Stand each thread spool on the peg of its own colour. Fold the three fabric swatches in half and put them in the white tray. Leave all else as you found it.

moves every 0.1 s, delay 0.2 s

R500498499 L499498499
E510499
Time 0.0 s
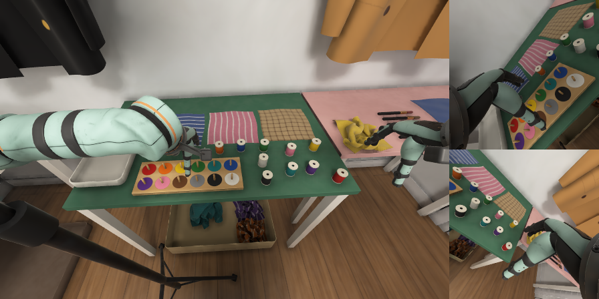C548 R577569306500600500507500600081t513490603i518589604m503590605e632535234 L479585323500600500493500400081t513510603i518411604m503411605e402545290 E505530

E535496
L500499499 E568492
E598489
E615487
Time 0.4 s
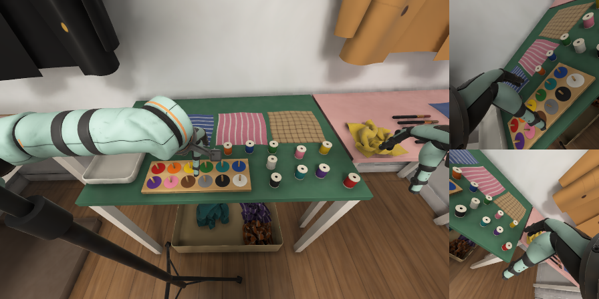C548 R581570302500600500512500599081t513490603i518589604m503590605e632535228 L483585324500600500488500401081t513510603i518411604m503411605e405546294 E512529

R499499499 E613487
E593489
E559493
hold
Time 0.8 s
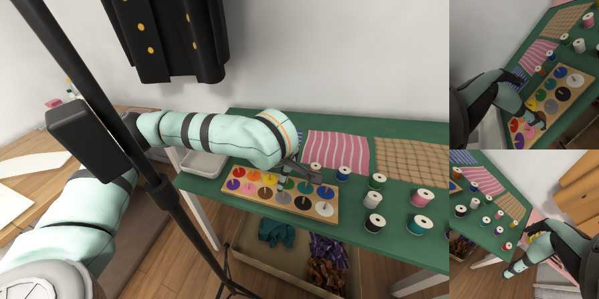C542 R603571258500600500553500585081t513490603i518589604m503590605e618537168 L524587319500600500447500415081t513510603i518411604m503411605e441547326 E539526

hold
hold
hold
hold
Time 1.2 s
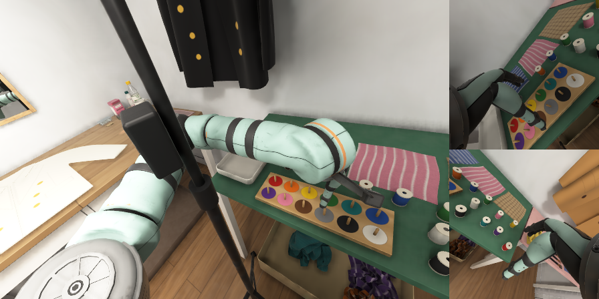C537 R605571237500600500568500573081t513490603i518589604m503590605e602537146 L539587312500600500432500427081t513510603i518411604m503411605e459547334 E545525

hold
L495498509500498500500
L491497518500496500500
L488497522500495499500
L487498525500495499500
L485497527501494500500
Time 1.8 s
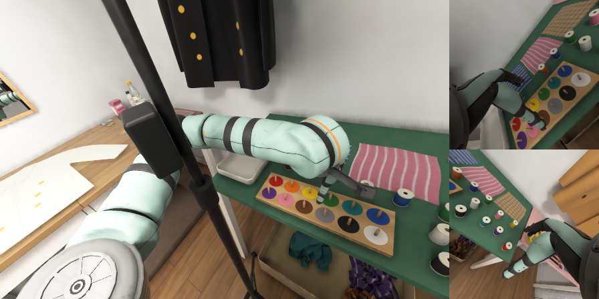C537 R605571236500600500569500573081t513490603i518589604m503590605e602537146 L537587317500600500434500425081t513510603i518411604m503411605e454547335 E545525

L483497528501493500500
L480497530500492500500
L478497531500492500500
L475497531500492500500
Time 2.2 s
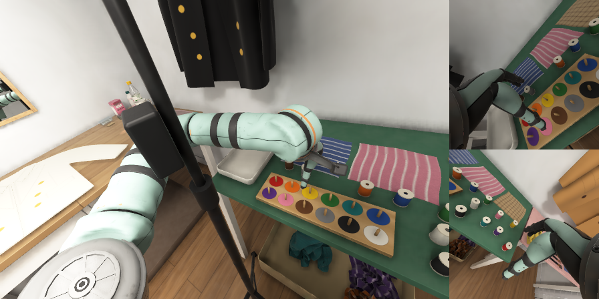C537 R605571236500600500569500573081t513490603i518589604m503590605e602537146 L531586328500600500441500419081t513510603i518411604m503411605e447546335 E545525

L472497530500492500500
L469496530501492500500
L467496529501491500500
L465497527500491500500
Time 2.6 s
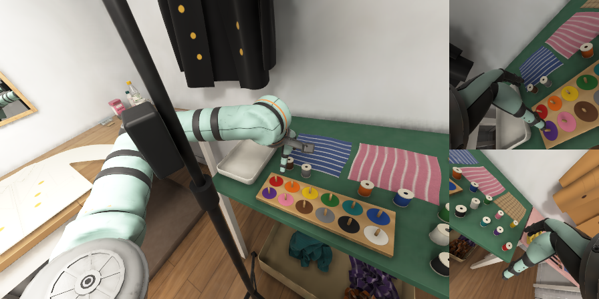C537 R605571236500600500569500573081t513490603i518589604m503590605e602537146 L519585343501600500452500412081t513510603i518411604m503411605e431542332 E545525

L462497526500491500500
L460497523500491501500
L459496520500491501500
L458496518500491500500
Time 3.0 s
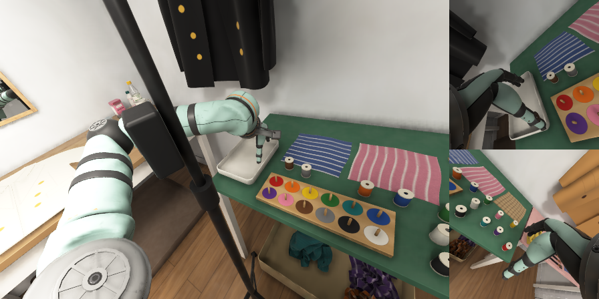C537 R605571236500600500569500573081t513490603i518589604m503590605e602537146 L503585356501600500465500406081t513510603i518411604m503411605e417537326 E545525

L457497515500491500500
L458497511500491500500
L458496509500491500500
L460496506500492501500
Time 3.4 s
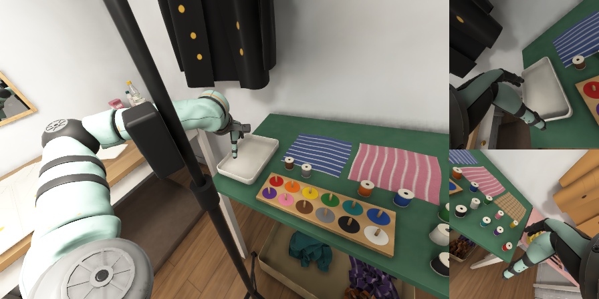C537 R605571236500600500569500573081t513490603i518589604m503590605e602537146 L484584363501600500478500402081t513510603i518411604m503411605e406528317 E545525

L461497504500492501500
L463497502500493500500
L465497500500493500500
L468497499500493500500
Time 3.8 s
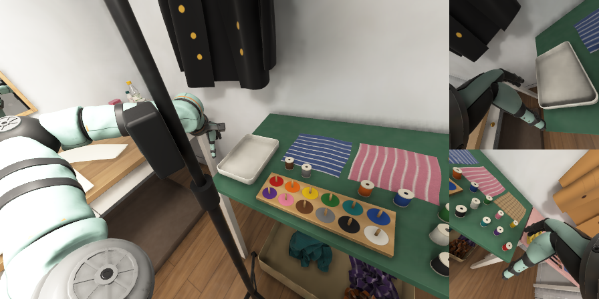C537 R605571236500600500569500573081t513490603i518589604m503590605e602537146 L467583366500600500491500400081t513510603i518411604m503411605e399519307 E545525

L471498498500494501500e493492485
L474498497500495501500e493494487
L479497497500496500500
L488497498
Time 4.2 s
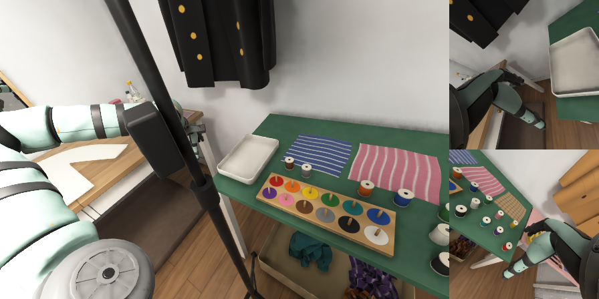C537 R605571236500600500569500573081t513490603i518589604m503590605e602537146 L455582366500600500499500400081t513510603i518411604m503411605e397515300 E545525

L496499498
hold
hold
hold
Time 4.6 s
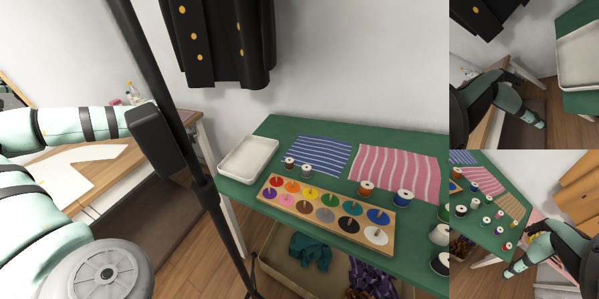C537 R605572236500600500569500573081t513490603i518589604m503590605e603537146 L449583366501600500502500400081t513510603i518411604m503411605e395513296 E545525

hold
L499497499
L499497499
hold
hold
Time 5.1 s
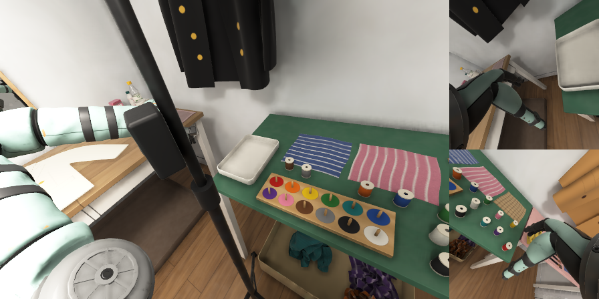C537 R605571236500600500569500573081t513490603i518589604m503590605e602537146 L449582366500600500502500400081t513510603i518411604m503411605e395513296 E545525

E497506
E484528
E466560
E447593
E435615
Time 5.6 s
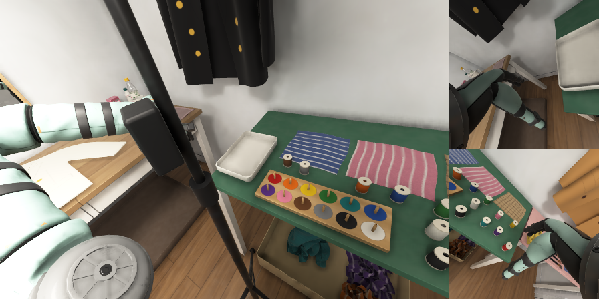C538 R605571237500600500568500573081t513490603i518589604m503590605e603537147 L448582365500600500503500400081t513510603i518411604m503411605e394513295 E543529

E431620
E438608
E454581
hold
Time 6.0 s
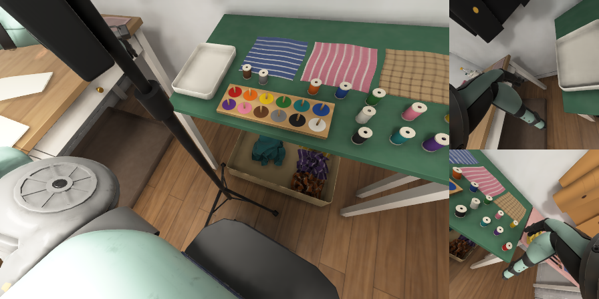C563 R604566268500600500550500586081t513490603i518589604m503590605e622532179 L423576359500600500525500403081t513510603i518411604m503411605e386508279 E529553

hold
hold
L500498498
hold
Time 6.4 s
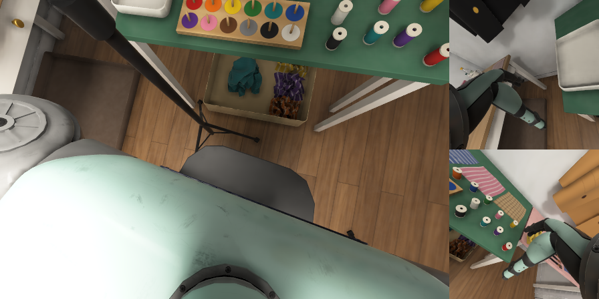C582 R593563292500600500533500594081t513490603i518589604m503590605e627529208 L398574347500600500543500410081t513510603i518411604m503411605e377505261 E520569

L500498499
hold
B500500502
B500499511
B500497525
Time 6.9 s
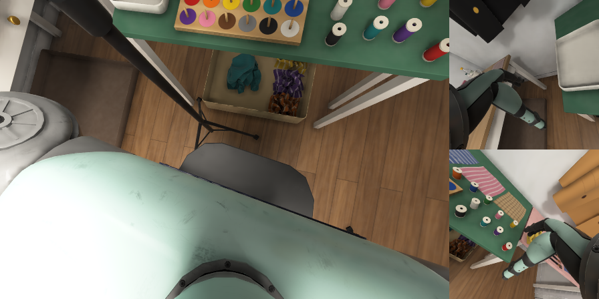C583 R593563293500600500533500595081t513490603i518589604m503590605e627529209 L397574346500600500543500410081t513510603i518411604m503411605e376505260 E520569

B500496539
B500495551
B500494561
B501493567
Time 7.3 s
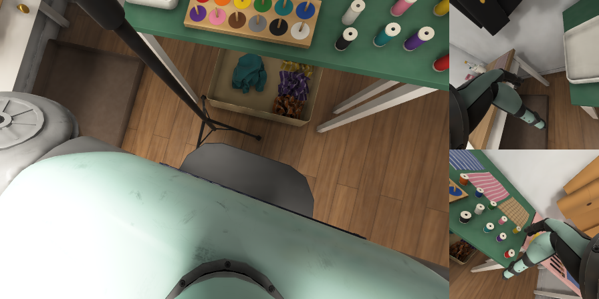C583 R593560294500600500531500595081t513490603i518589604m503590605e629526211 L397571344500600500545500411081t513510603i518411604m503411605e377502258 E520569

B501493571
B500493571
B500493568
B501494561
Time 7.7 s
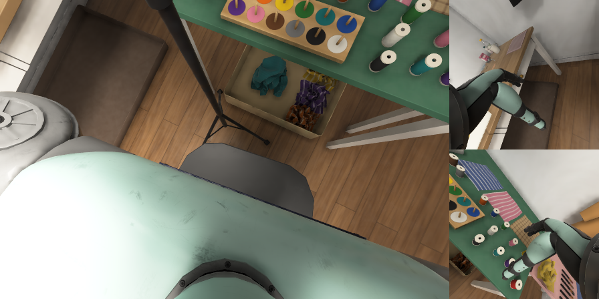C582 R590560298500600500529500596081t513490603i518589604m503590605e628526216 L393570345500600500547500411081t513510603i518411604m503411605e375501259 E520569

B500495552
B500496541
B500497527
B500499512
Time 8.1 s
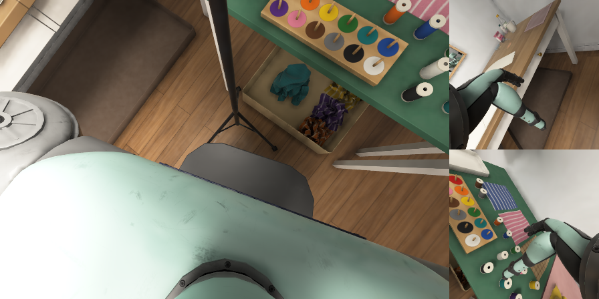C582 R591565297500600500530500595081t513490603i518589604m503590605e628531216 L395576346500600500546500411081t513510603i518411604m503411605e375507258 E520569

hold
hold
B500500500 E499499
E486487
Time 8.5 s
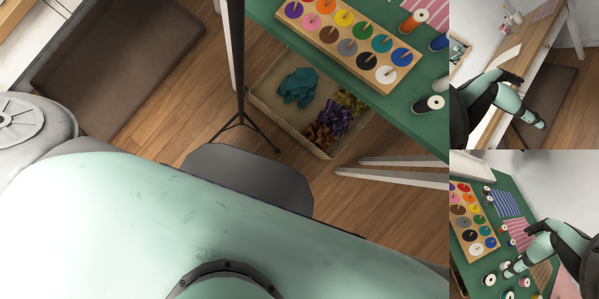C582 R593561293500600500533500594081t513490603i518589604m503590605e628527210 L398571347500600500543500410081t513510603i518411604m503411605e377503262 E520569

E459463
E426432
E399407
E386395
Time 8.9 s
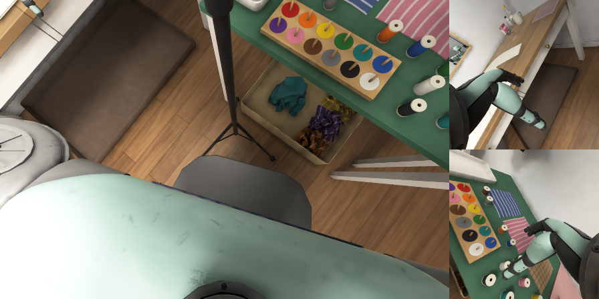C581 R595561301500600500527500596081t513490603i518589604m503590605e635526220 L397571343500600500548500413081t513510603i518411604m503411605e381502257 E512561

E391400
E413421
E448452
hold
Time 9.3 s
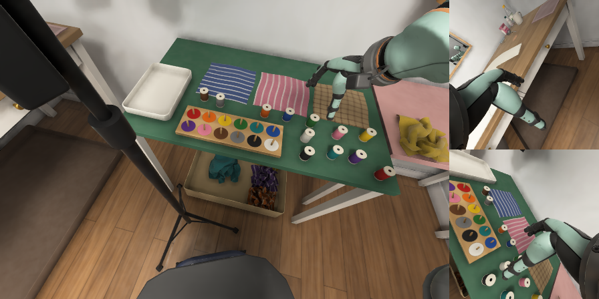C560 R556565323500600500483500599081t513490603i518589604m503590605e626531266 L359576276500600500581500442081t513510603i518411604m503411605e381507191 E485537

hold
hold
hold
hold
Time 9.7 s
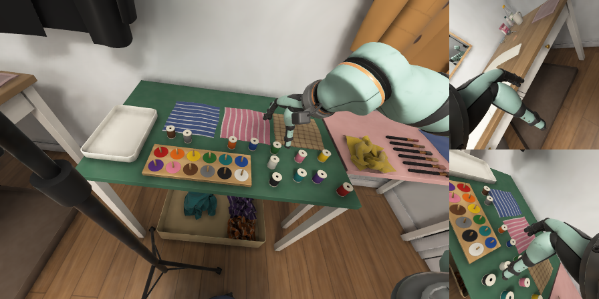C549 R537567328500600500468500595081t513490603i518589604m503590605e616533283 L350578250500600500590500456081t513510603i518411604m503411605e386509170 E480532

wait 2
R499500498499500501500
R495501496497501504500
R490503493493502509500
R485505489489503513500e500506502
R480505486486505517500e500506502
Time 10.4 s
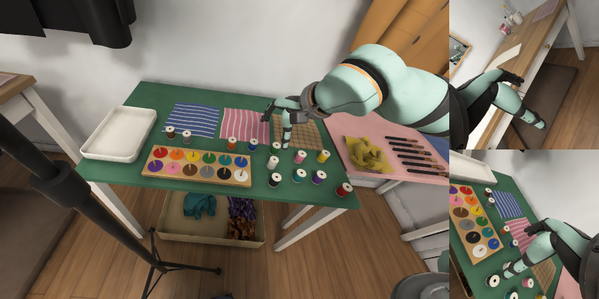C549 R534568326493600494469503595081t513490603i518589604m503590605e615535284 L350578250500600500590500456081t513510603i518411604m503411605e386509170 E480532

R475504483481507521500e500511504
R471502480476509525500e498514505
R468497479471512528500e500516504
R466490479465515531500e499517504
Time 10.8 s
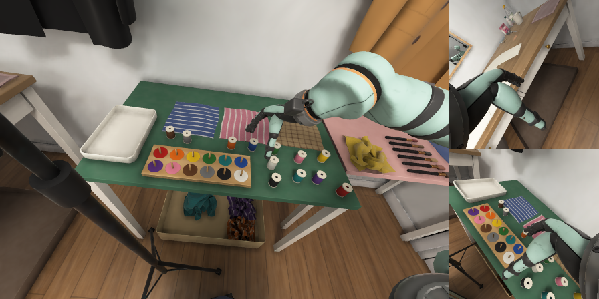C549 R522570318462587470475522594081t513490603i518589604m503590605e615538286 L350578250500600500590500456081t513510603i518411604m503411605e386509170 E480532

R467482482459518533500e499518503
R470475488452521535500e499522502
R474468496446524536500e499523501
R482464508440525535500e500524499
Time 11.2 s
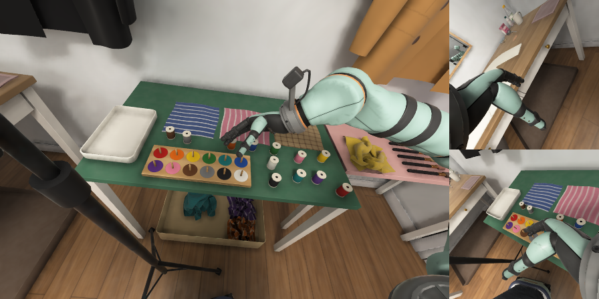C549 R506562310419529449477564573081t513490603i518589604m503590605e615546287 L350578250500600500590500456081t513510603i518411604m503411605e386509170 E480532

R491463519434525535500e501524497
R501465527430524534500e500524496
R510471533429521534500e502523494
R516479534429519533500
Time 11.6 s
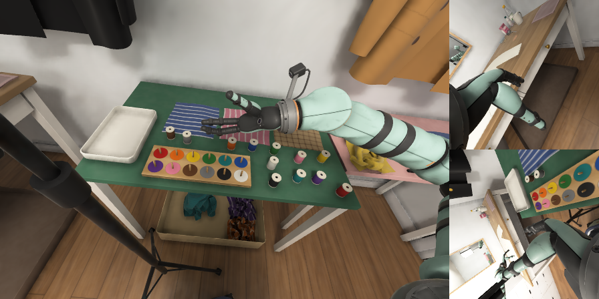C549 R500544319413451497451587505081t513490603i518589604m503590605e615555286 L350578250500600500590500456081t513510603i518411604m503411605e386509170 E480532

R520487530430515531500
R522495523431512531500
R521504516433510529500
R519513510436509526500e505508491
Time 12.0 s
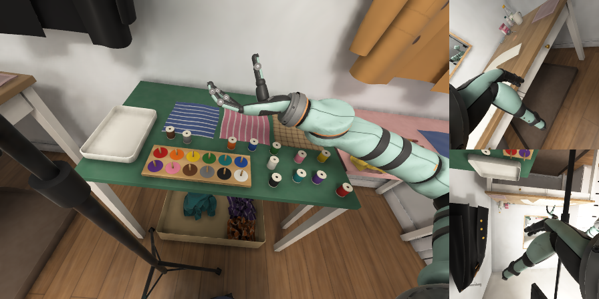C549 R510538335448457573415525454081t513490603i518589604m503590605e617561281 L350578250500600500590500456081t513510603i518411604m503411605e386509170 E480532

R519521506438509524500e504509491
R520528503440512521500e504509491
R522533501443515516500e503508492
R525538499447517511500e503509492
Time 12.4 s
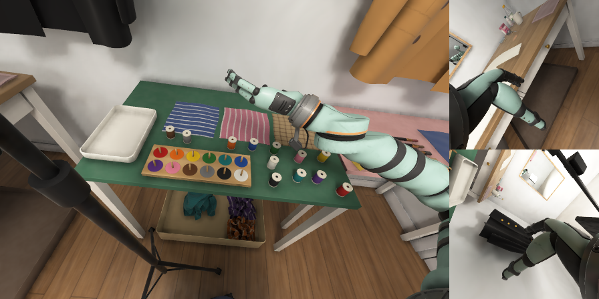C549 R518551341464516592412461472081t513490603i518589604m503590605e620567280 L351581251500600500590500456081t513510603i518411604m503411605e387512171 E480532

R528540496452518507500e501511493
R530538492458518502500e501511493
R530535488463516498500e500509495
R528530485469514496500e500509495
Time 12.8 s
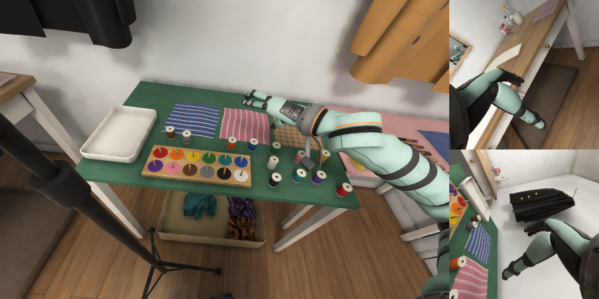C549 R529567338478575563421449534081t513490603i518589604m503590605e620568274 L350578250500600500590500456081t513510603i518411604m503411605e386509170 E480532

R525524484473512495500e500507497
R523519483477509495500e500505497
R520515483481506495500e500504497
R517511485484505495500e499503499
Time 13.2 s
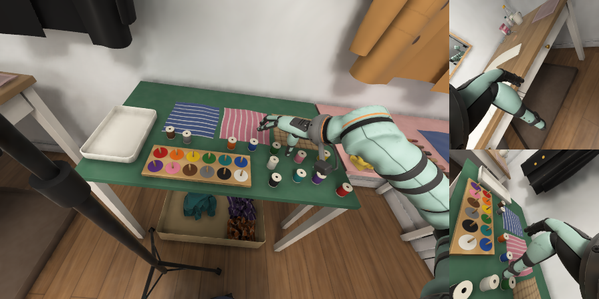C549 R541581330491596525429476567081t513490603i518589604m503590605e621573271 L350578250500600500590500456081t513510603i518411604m503411605e386509170 E480532

R514508487488504496500e499502499
R510506490491502497500e500502499
R507503493494501498500e499501501
R504500496497501498500e499500502
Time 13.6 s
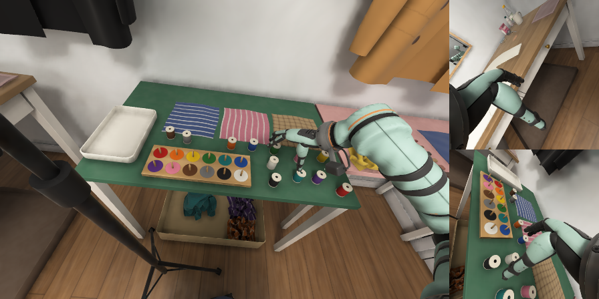C549 R549587323499600503433497575081t513490603i518589604m503590605e621575268 L350578250500600500590500456081t513510603i518411604m503411605e386509170 E480532

Re499499502
hold
hold
hold
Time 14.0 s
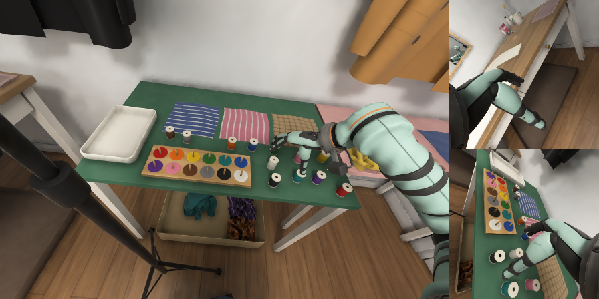C549 R550587322500600500434500575081t513490603i518589604m503590605e621575269 L350578250500600500590500456081t513510603i518411604m503411605e386509170 E480532

hold
hold
R501497499
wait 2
R500502499t500501500i500499500m500499500
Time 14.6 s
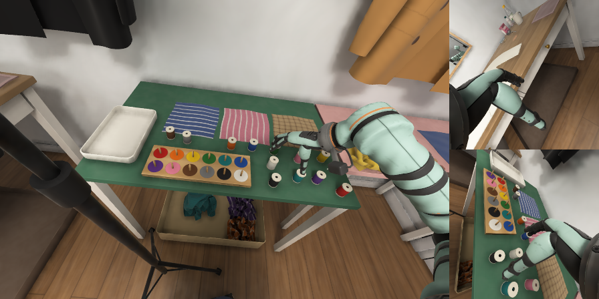C549 R550587322500600500434500575081t513490603i518589604m503590605e621575269 L350578250500600500590500456081t513510603i518411604m503411605e386509170 E480532

R500506498t500506501i500494501m500493500
R500510498t500511501i500488501m500488500
R500512499t500515501i500486501m500488500
R501513499t500513500i500488500m500488500
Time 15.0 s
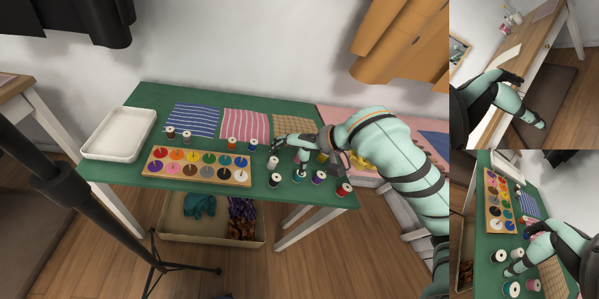C549 R550589322500600500434500575080t513493604i518585605m503586605e621576268 L350578250500600500590500456081t513510603i518411604m503411605e386509170 E480532

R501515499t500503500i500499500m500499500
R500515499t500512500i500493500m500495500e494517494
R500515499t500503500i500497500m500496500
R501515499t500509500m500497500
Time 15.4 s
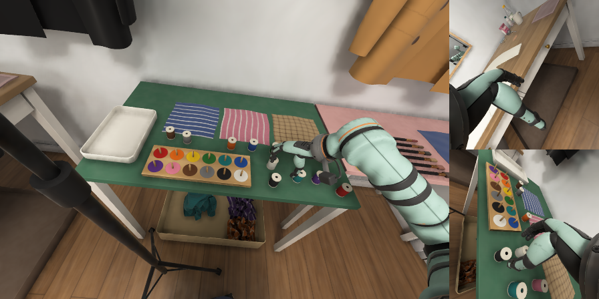C549 R550596322500600500434500575057t513505605i518574606m503575605e619581265 L350578250500600500590500456081t513510603i518411604m503411605e386509170 E480532

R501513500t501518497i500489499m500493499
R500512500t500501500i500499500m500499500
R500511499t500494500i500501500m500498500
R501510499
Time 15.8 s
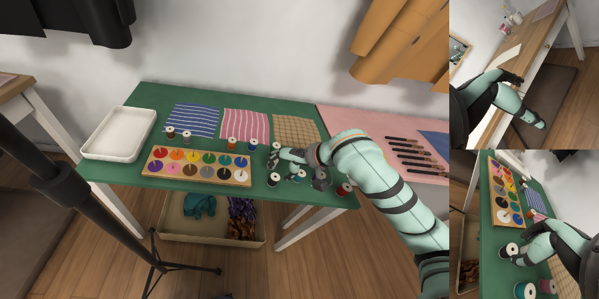C549 R550603322500600500434500575036t513519604i518565605m504570605e617587262 L350578250500600500590500456081t513510603i518411604m503411605e386509170 E480532

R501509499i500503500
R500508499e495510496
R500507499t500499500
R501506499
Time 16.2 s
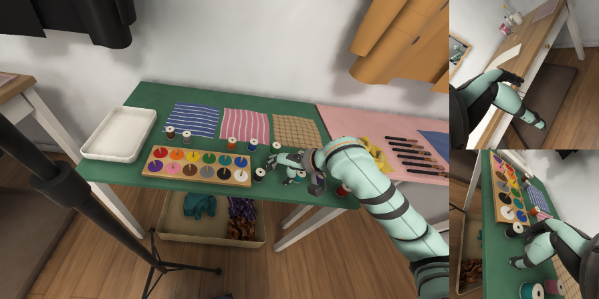C549 R550608322500600500434500575048t513509604i518569605m504569605e615592259 L350578250500600500590500456081t513510603i518411604m503411605e386509170 E480532

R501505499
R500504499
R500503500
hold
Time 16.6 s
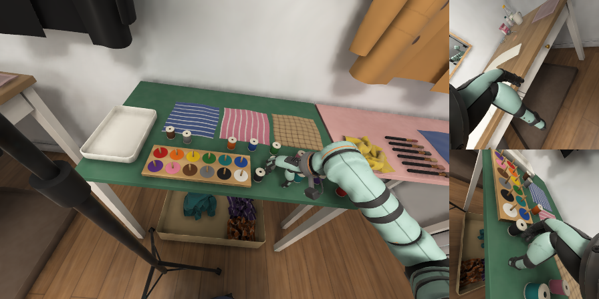C549 R550611322500600500434500575048t513509604i518569605m504569605e615594258 L350578250500600500590500456081t513510603i518411604m503411605e386509170 E480532

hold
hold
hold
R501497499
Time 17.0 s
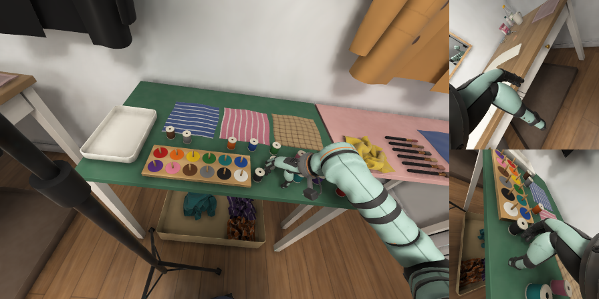C549 R550612322500600500434500575048t513509604i518569605m504569605e614594257 L350578250500600500590500456081t513510603i518411604m503411605e386509170 E480532

R501495499
R501493499
R501491499
R501488499
R501485499
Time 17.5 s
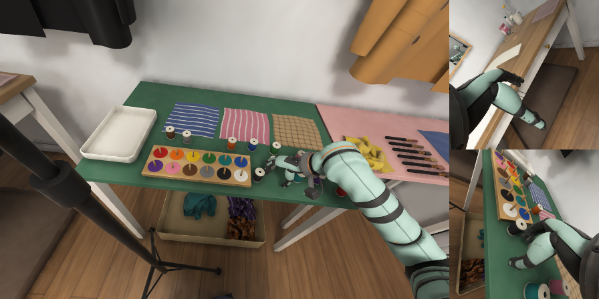C549 R550610322500600500434500575048t513509604i518569605m504569605e615593258 L350578250500600500590500456081t513510603i518411604m503411605e386509170 E480532

R499483499e502492510
R497483500
R492487503
R486492504
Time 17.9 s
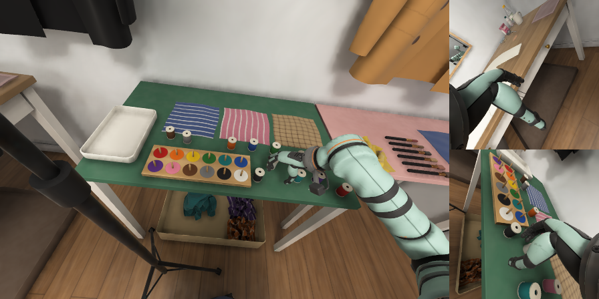C549 R549603322500600500434500575048t513509604i518569605m504569605e617588262 L350578250500600500590500456081t513510603i518411604m503411605e386509170 E480532

R483496505
R483498505
R484500504
R485503504
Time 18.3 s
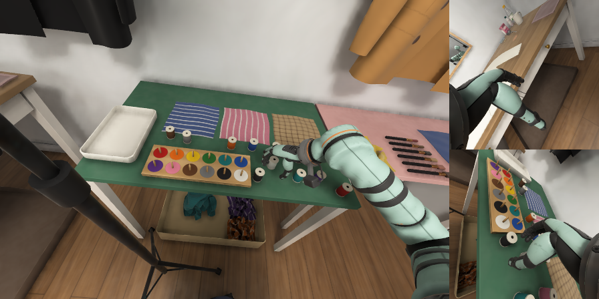C549 R543601324501600500434501575048t513509604i518569605m504569605e614586270 L350578250500600500590500456081t513510603i518411604m503411605e386509170 E480532

R489509503e488512504
R494513501e490516497
R498514500
R500513499
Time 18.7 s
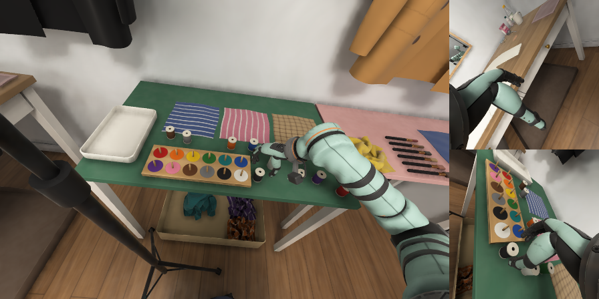C549 R538603326500600500434500575048t513509604i518569605m504569605e611588273 L350578250500600500590500456081t513510603i518411604m503411605e386509170 E480532

R501510499
R501508499
R501505499
R500502500
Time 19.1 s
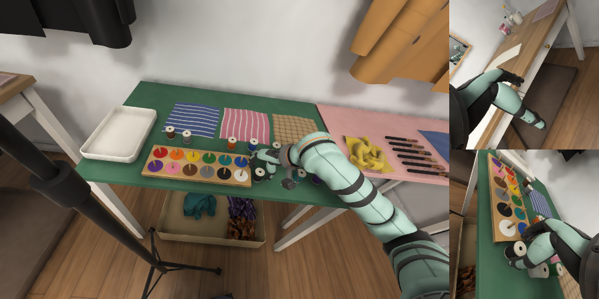C549 R537610326500600500434500575048t513509604i518569605m504569605e609594269 L350578250500600500590500456081t513510603i518411604m503411605e386509170 E480532

R500500499
hold
hold
hold
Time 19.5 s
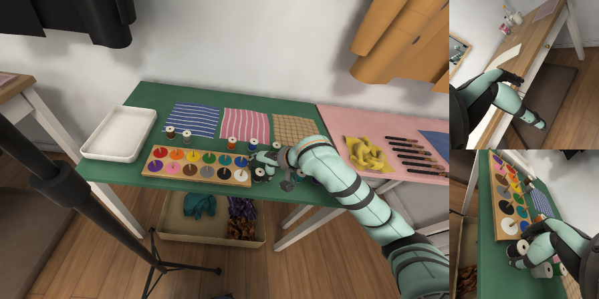C549 R537611326500600500434500575048t513509604i518569605m504569605e608594269 L350578250500600500590500456081t513510603i518411604m503411605e386509170 E480532

Rt500505500i500495500m500495500
R501499500
Rt500505500i500495500m500495500
Rt500504500i500495500m500495500
Rt500504500i500495500m500495500
Rt500504500i500494500m500495500
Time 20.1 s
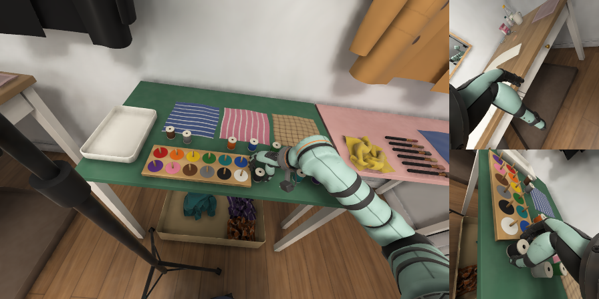C549 R537611326500600500434500575039t513513605i518565606m504565605e608594269 L350578250500600500590500456081t513510603i518411604m503411605e386509170 E480532

Rt500504500i500494500m500495500
Rt500504500i500494500m500495500
Rt500504500i500494500m500495500
Rt500505500i500494500m500495500
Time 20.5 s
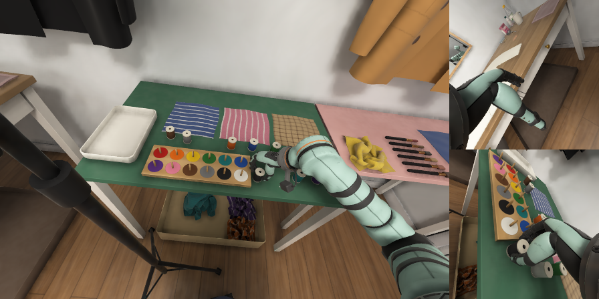C549 R537611326500600500434500575029t513517605i518559606m504559605e608594269 L350578250500600500590500456081t513510603i518411604m503411605e386509170 E480532

Rt500501500i500498500m500499500
Rt500506499i500496499
Rt500511498i500494498m500499499
Rt501513497i500493497m500497498
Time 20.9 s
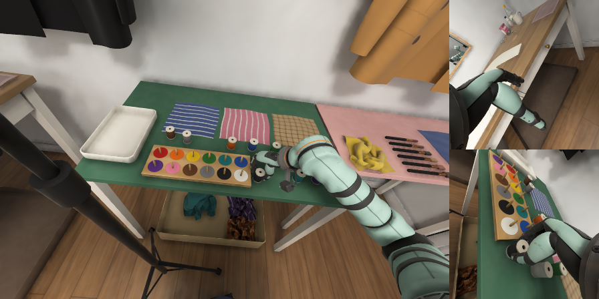C549 R537611326500600500434500575025t513518605i518555606m504555606e608594269 L350578250500600500590500456081t513510603i518411604m503411605e386509170 E480532

hold
Rt502513497i499491497m500495499
hold
Ri499490498
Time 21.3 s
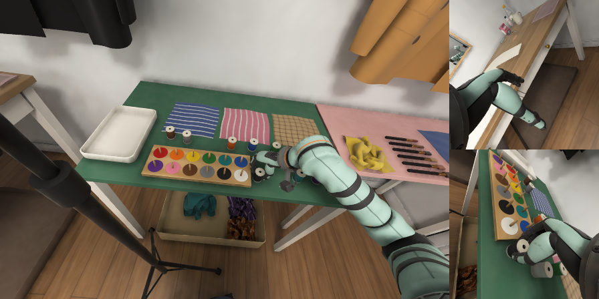C549 R537611326500600500434500575023t513520605i518555605m503555605e608594269 L350578250500600500590500456081t513510603i518411604m503411605e386509170 E480532

hold
R500498499
R500496499
R501493499
